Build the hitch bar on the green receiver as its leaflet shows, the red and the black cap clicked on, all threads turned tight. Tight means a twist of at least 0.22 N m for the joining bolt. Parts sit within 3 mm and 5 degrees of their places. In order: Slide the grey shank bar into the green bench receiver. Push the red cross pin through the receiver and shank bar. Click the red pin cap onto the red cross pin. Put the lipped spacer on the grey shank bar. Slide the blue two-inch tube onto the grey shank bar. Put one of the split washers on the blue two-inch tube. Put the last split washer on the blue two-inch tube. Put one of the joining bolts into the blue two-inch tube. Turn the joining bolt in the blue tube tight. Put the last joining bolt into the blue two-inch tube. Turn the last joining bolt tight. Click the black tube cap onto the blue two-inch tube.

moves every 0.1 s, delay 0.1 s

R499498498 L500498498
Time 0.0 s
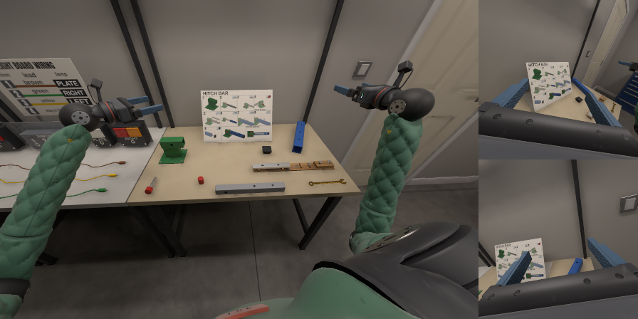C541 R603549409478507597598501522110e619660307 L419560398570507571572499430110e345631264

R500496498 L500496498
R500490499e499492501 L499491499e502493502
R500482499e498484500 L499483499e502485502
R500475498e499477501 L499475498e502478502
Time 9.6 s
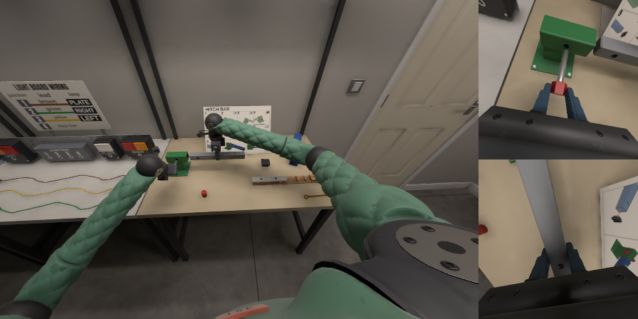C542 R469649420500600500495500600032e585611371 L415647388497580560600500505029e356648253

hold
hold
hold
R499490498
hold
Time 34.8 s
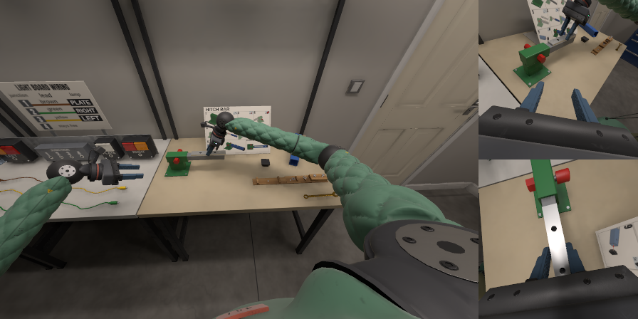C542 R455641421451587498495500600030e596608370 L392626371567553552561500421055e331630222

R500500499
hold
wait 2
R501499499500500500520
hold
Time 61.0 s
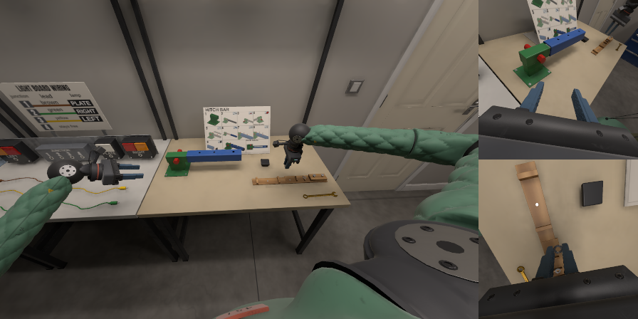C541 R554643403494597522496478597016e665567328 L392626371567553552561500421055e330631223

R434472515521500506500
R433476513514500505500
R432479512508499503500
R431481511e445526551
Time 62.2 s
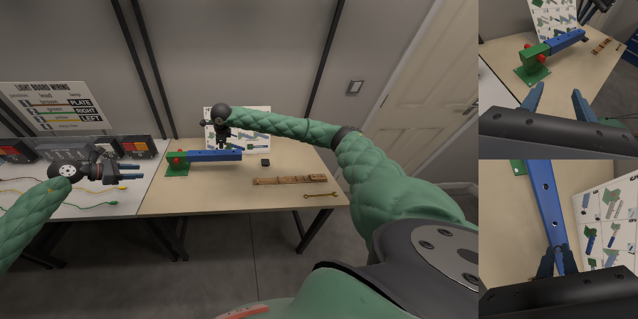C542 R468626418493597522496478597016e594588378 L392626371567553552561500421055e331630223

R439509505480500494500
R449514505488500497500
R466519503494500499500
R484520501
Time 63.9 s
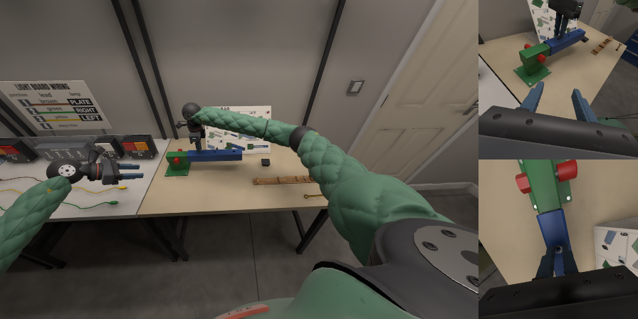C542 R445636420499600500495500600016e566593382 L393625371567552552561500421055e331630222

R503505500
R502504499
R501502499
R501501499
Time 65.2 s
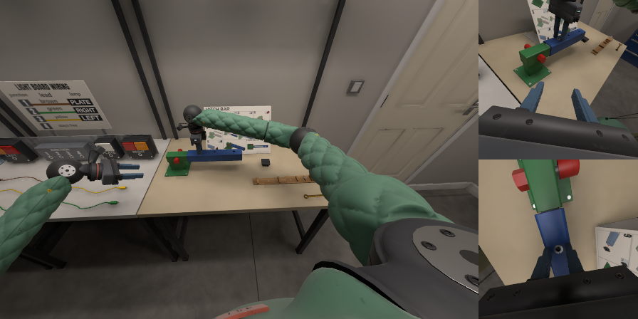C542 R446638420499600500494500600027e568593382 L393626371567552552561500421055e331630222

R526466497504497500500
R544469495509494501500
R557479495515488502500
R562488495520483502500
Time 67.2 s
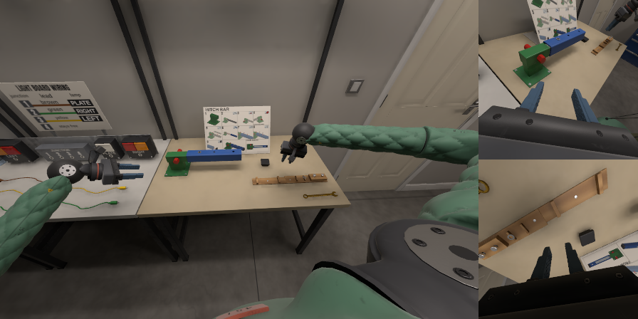C541 R567643403495598521401493511027e671561320 L392625372567553552561500421055e330631224

R552529487484487495500
R543530490490492497500
R527528493496496498500
R513522496499499499500
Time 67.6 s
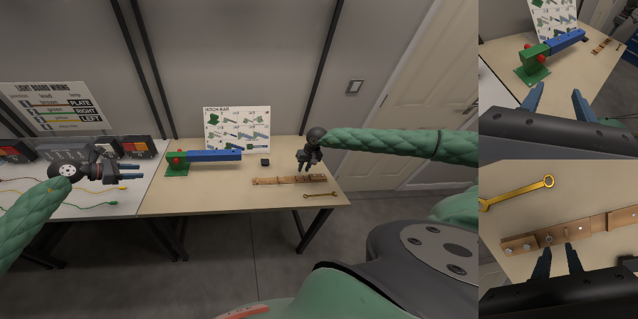C541 R587657399499600500400499495027e673559315 L392625371567553552561500421055e329630223

R505512498
R501503499
hold
hold
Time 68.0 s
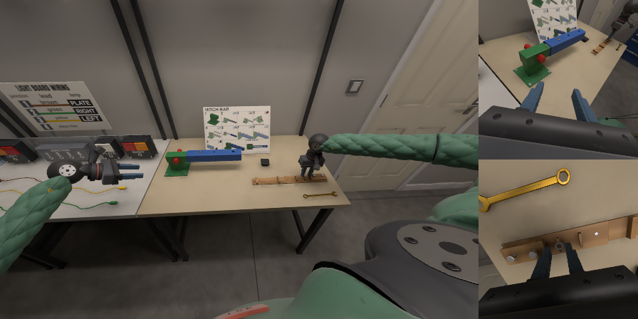C541 R589662398500600500400500495027e673559315 L392626371567553552561500421055e330630223

hold
hold
R499498499
R498497499
R498497499
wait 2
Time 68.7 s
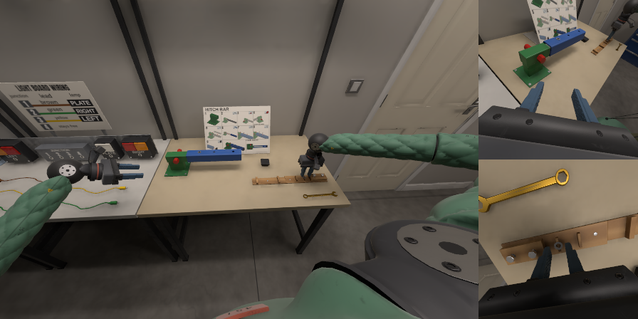C541 R589661398500600500400500495027e673560315 L392626371567553552561500421055e330630223

R499500499
R499503499
R499505499
R500506499
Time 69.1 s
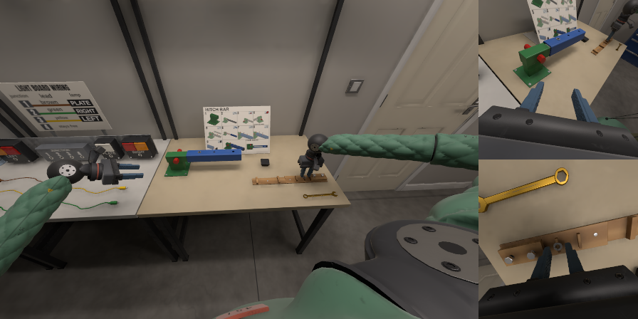C541 R589663398500600500400500495027e673560316 L392625371567553552561500421055e330630223

R500505498
R500503498
hold
hold
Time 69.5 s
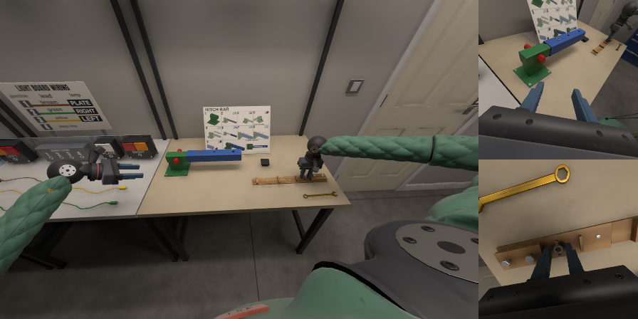C541 R589665398500600500400500495027e672561316 L392625371567553552561500421055e330630223

R499498499500500500473
hold
hold
hold
hold
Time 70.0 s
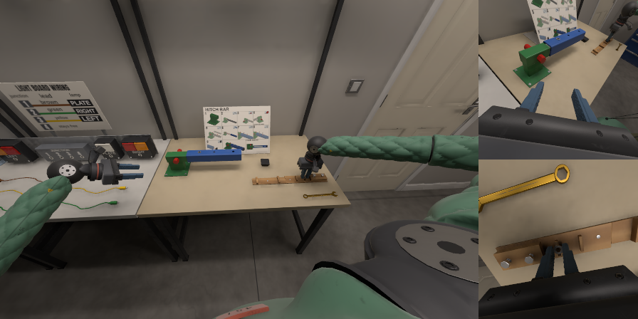C541 R589665398500600500400500495016e672561316 L392626371567553552561500421055e330630223

hold
R498485499
R493470501501500500500
R478458505506500501500
R462454508512500502500
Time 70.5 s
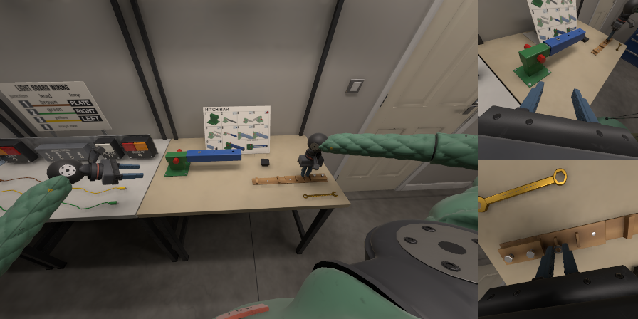C541 R587658399500600501400500495016e673559315 L392625371567553552561500421055e329630223

R448455513521500503500
R440462516526500505500
R436469517524499505500e483511529
R433472516520499504500e475515539
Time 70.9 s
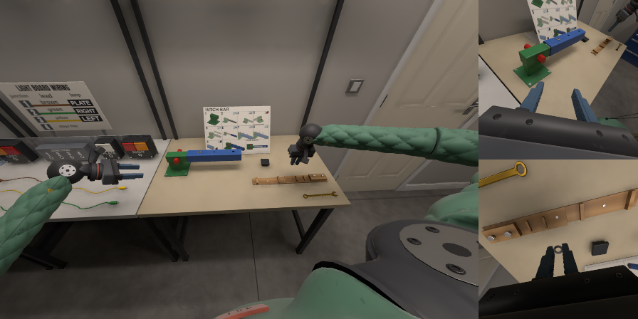C541 R565640405495595531400496494016e670561322 L392626372567553552561500421055e330630224

R431475515512500502500e467519549
R431479512505500501500
R433482512
R432484511
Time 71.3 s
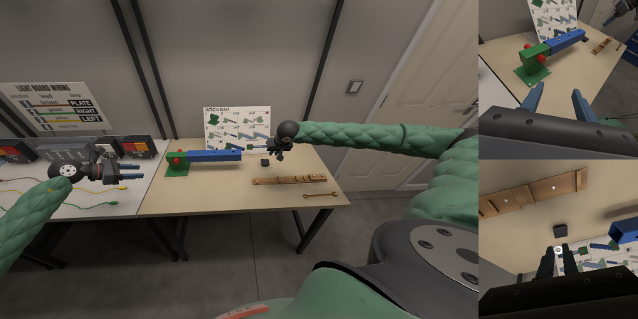C541 R536631412492589545400495493016e654569342 L392626372567553552561500421055e330631223

R431486510
R431488510498499500500e438513551
R434491509491500499500
R432493507483500497500
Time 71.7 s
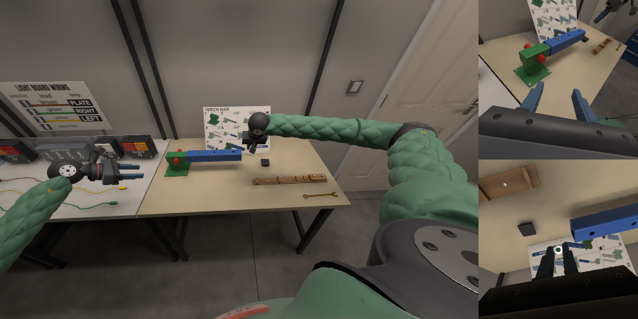C542 R507627417492590542400495493016e630575363 L392626371567553552561500421055e330630223

R431498505477500496500
R433502505475499496500
R438509505479499497500
R447514505486500498500
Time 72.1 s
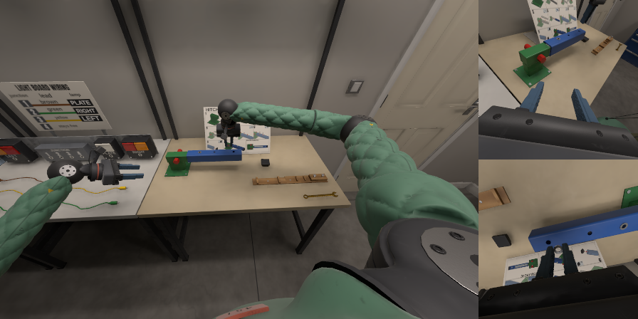C542 R478627420498600509400498494016e597579379 L392626371567553552561500421055e331630223

R466519503493500499500
R484520501
R496513500
hold
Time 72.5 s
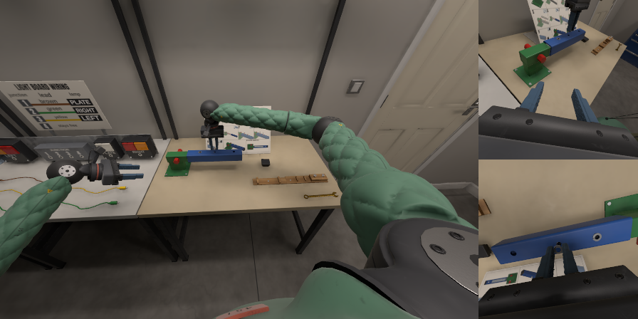C542 R465636421500600500400500494016e586583381 L393626370567552552561500421055e331630222

hold
hold
hold
hold
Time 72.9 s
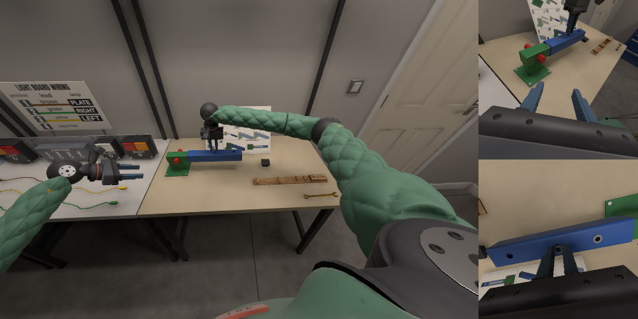C542 R465636421499600500400499494016e586583381 L392626371567553552561500421055e331630222

R502499500
R503500500
hold
R502499499
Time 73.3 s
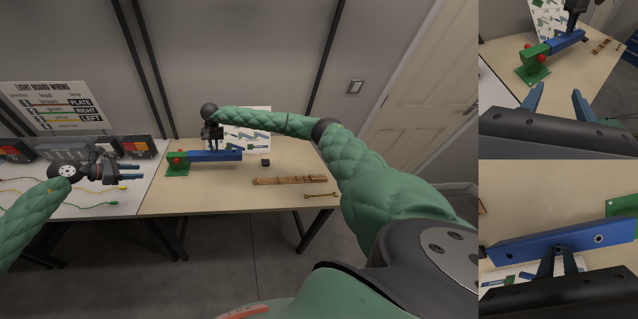C542 R465636421499600500400499494016e586583381 L392626371567552552561500421055e331630222

hold
hold
R501501499
R501504500
R501505500
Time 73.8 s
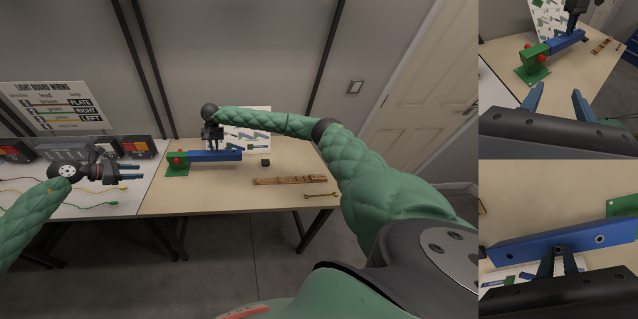C542 R465637421499600500400499494016e586584381 L392626371567552552561500421055e331630222

R501504499
R501502499
R501501499
hold
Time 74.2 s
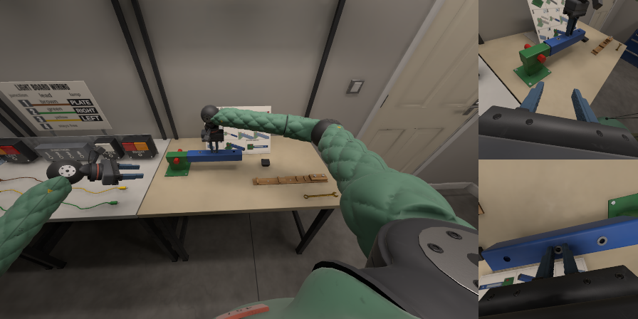C542 R465639421499600500400499494016e586584381 L392626371567552552561500421055e331630222

hold
R501499500
R501499500500500500510
hold
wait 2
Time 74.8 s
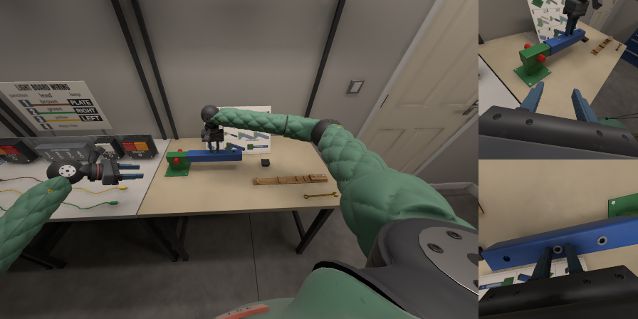C542 R465639421499600500400499494026e586584381 L392626371567552552561500421055e331630222

R502496499
R505484498
R510471498501500500500
R528466496506501501500
R547469495511503502503
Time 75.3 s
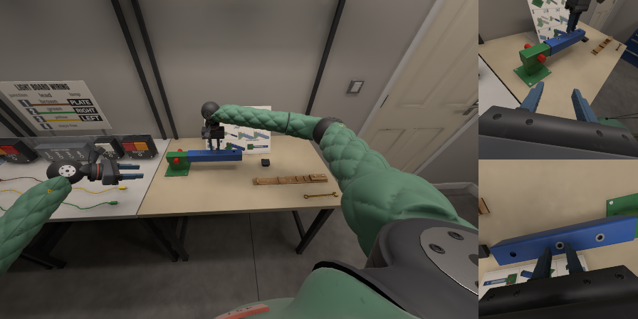C542 R468631421499600502400499494026e593580380 L393626370567552552561500421055e331630222

R560478494517505503500
R566486495522507504500
R568494494523508505500
R566498493520508505500
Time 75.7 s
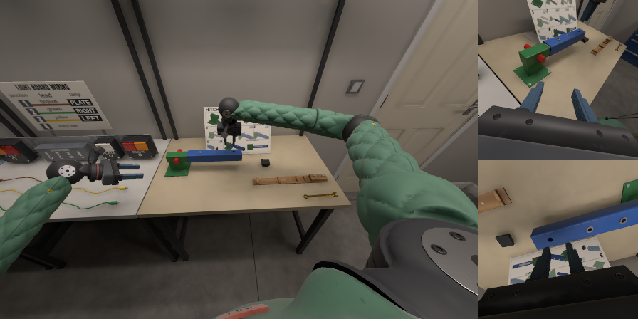C542 R493623419496596529400495501029e622575368 L392626371567553552561500421055e330630222

R568502492513508504500
R567504490506508504500
R566507489502508504500
R566509488500507504500
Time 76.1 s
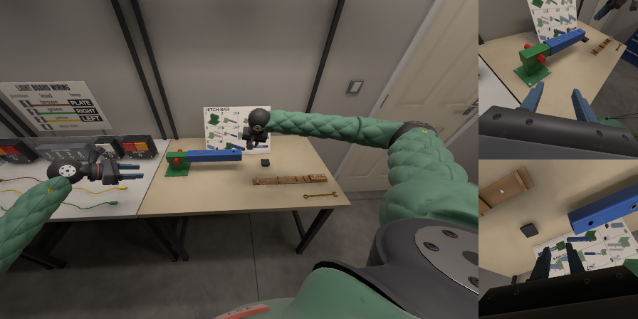C542 R522625415494589545402487512029e648572348 L392626371567553552561500421055e330630223

R565510488499507503500
R565512488499508503500
R566514487497508503500
R564515487494508503500
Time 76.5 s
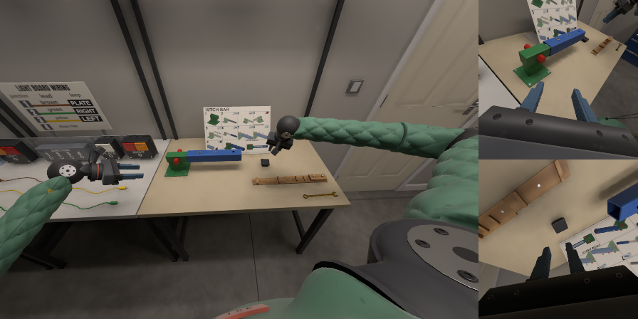C541 R550630411494589545404482523029e667563326 L392626371567553552561500421055e330631223

R565518486487508501500
R565520484480508500500
R563523483476508499500
R559526483476507499500
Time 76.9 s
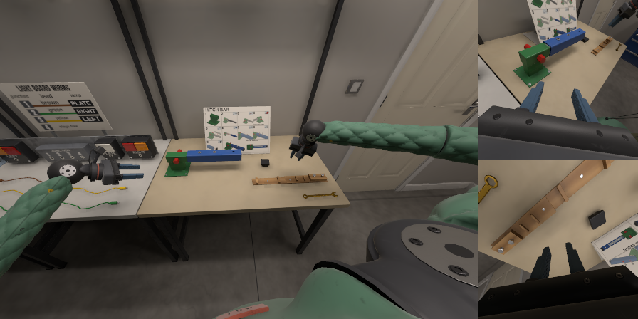C541 R578639405497597525408488538029e675556312 L392626372567553552561500421055e330631224

R554529485481505498500
R546530488487503498500
R529528492
R514523495
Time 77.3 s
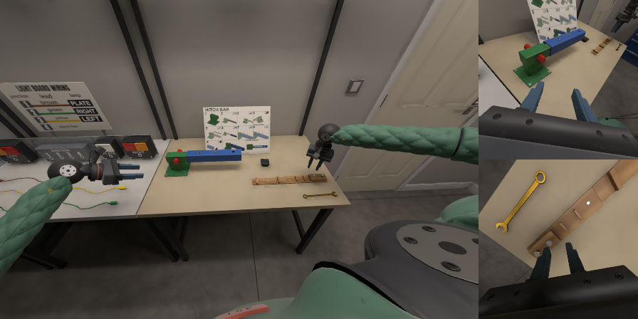C541 R600652399500600501411499545029e677554308 L392626372567553552561500421055e329631223

R505513497
R501503499500500500500
hold
hold
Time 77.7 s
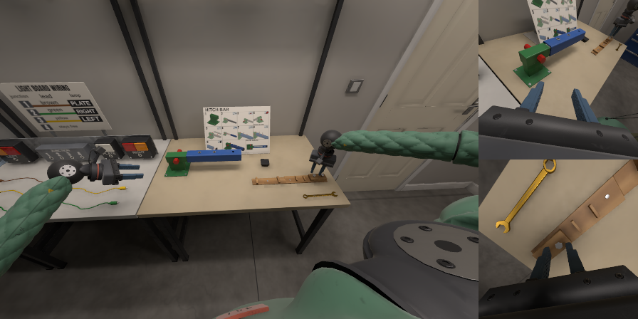C541 R602658399500600500411500545029e677554308 L391626371567553552561500421055e330631223

hold
hold
R498498499
R497497498
hold
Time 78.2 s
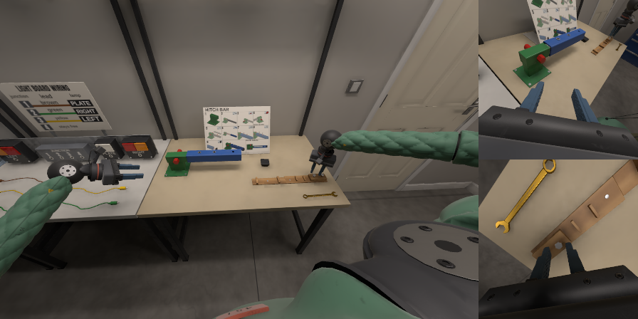C541 R602658399500600500411500545029e677554308 L392626371567553552561500421055e330631223

hold
hold
R500501499
R500504499
R500507499
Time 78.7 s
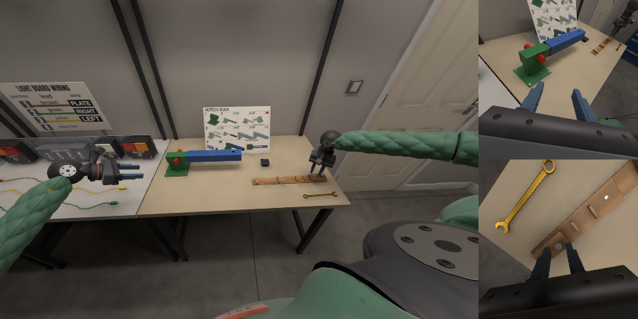C541 R602659399500600500411500545029e676554308 L392626372567553552561500421055e330631223

R500508499
R499507499
R499504499
R500501499
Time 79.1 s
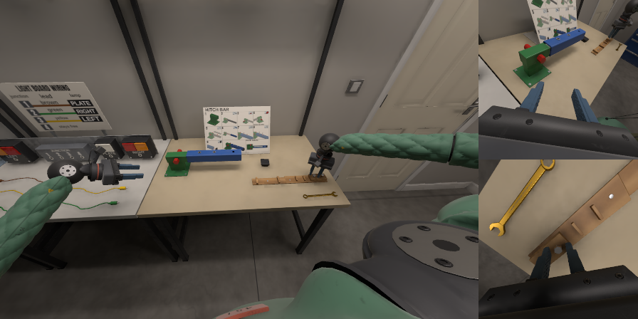C541 R602662399500600500411500545029e676555309 L392626371567553552561500421055e330631223

hold
R500498499500500500470
hold
hold
hold
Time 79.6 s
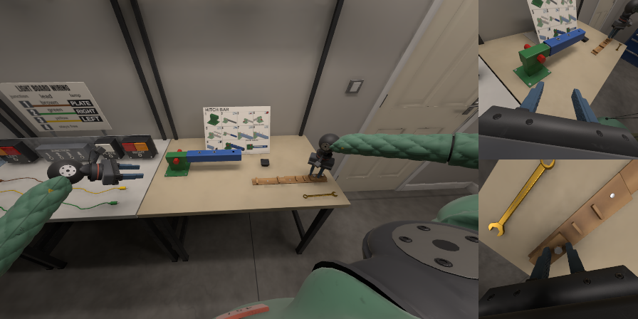C541 R602662399500600500411500545017e676555310 L392626371567553552561500421055e330631223

hold
hold
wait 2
R499489499
R498478499
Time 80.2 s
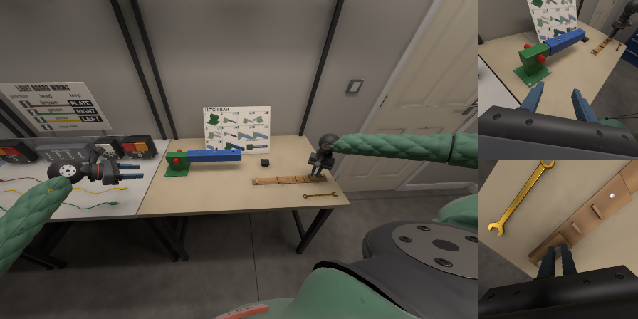C541 R602661399500600500411500545013e676555309 L392626371567553552561500421055e330631223

R494468499
R487461501502499500500
R470459504506496501500
R453460508511492502500
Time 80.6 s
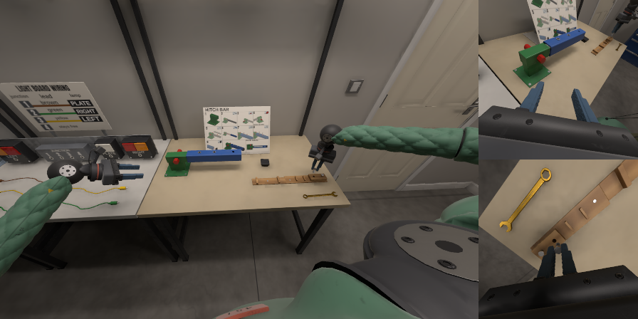C541 R595646400499600504410497543013e677553308 L391626372567553552561500421055e329631223

R441464512517487502500
R437470513521484501500
R434474513523482500500
R432476512522481498500e481518536
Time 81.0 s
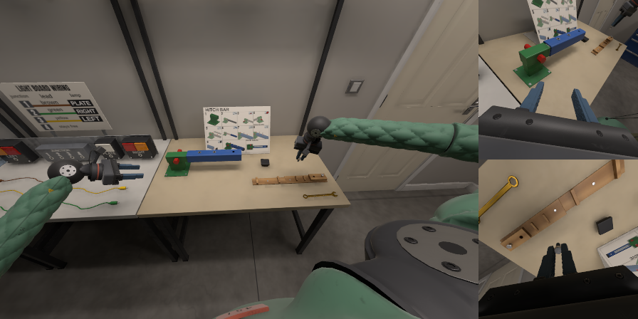C541 R569633406494595531403488520013e673558315 L392626372567553552561500421055e330631224

R432479511516481496500e473520545
R432481510510481494500e466521552
R431485509506482492500
R433486508503483492500
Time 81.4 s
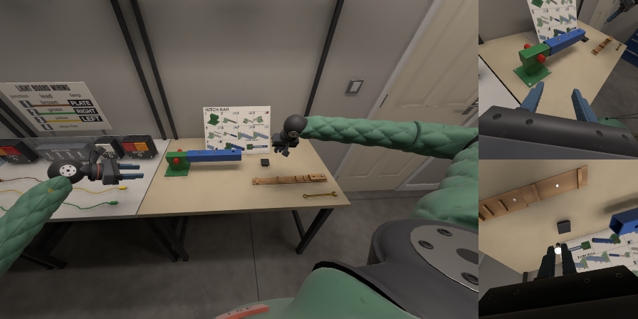C541 R541626411491589544401495491013e661565335 L392626372567553552561500421055e330631224

R432487507502482491500
R434488507502483491500
R433489507502483492500e441511551
R432490507502482492500
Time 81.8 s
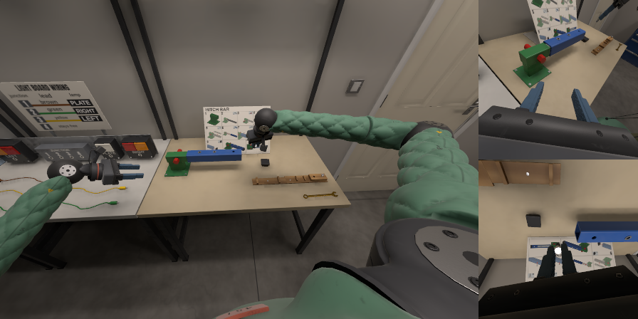C542 R512622414491589544407508465013e639572357 L392626371567553552561500421055e330630223

R432492507498482491500
R433495505493482491500
R433496504486482491500
R434499503482482491500
